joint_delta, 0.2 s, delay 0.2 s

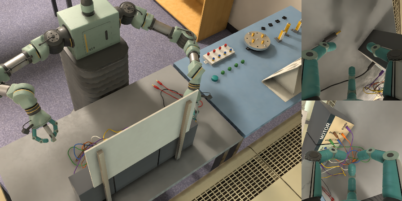R joints 68 82 -49 113 110 -91 -132, 490 -451 1090, 55 8 -83, -82 -13 -56, 27, tips 0 -21 132, 18 11 133, -18 11 132. L joints 64 44 -61 85 97 -79 -138, 635 235 917, 38 -35 -86, 88 -16 45, 76, tips 0 46 147, 40 -24 147, -40 -23 147. Torso joints 381. Base. Camera 1300 -538 2317, -49 37 -79, 57 82 3

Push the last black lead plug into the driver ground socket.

Ri500500500m500500500 L504507502505499498498494t500496497i496503495m504502496
